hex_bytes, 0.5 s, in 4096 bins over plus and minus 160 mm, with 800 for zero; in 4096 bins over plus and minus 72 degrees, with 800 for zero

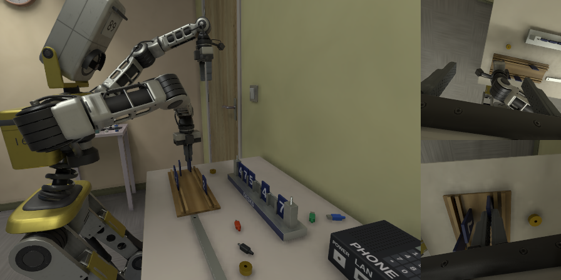R -111 324 907, 0 100 0, 91 0 41, 5. L -19 -18 992, 0 100 0, 25 0 -97, 110. Base. Camera 392, -1 26 97, 100 4 0

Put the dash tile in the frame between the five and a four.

62D8BA3F28017FEA49FFF800800800800800800000800800800
